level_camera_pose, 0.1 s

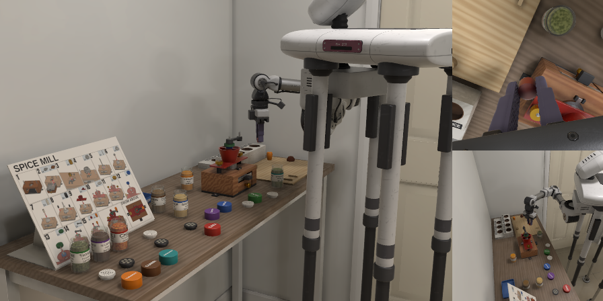R 133 437 2055, 1 100 0, 17 0 -99, 21. Base. Camera 620, 0 23 97, 100 0 0
R533609764501600500517500401021 B500500500

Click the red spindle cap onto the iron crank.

R524600758501600500539500408000
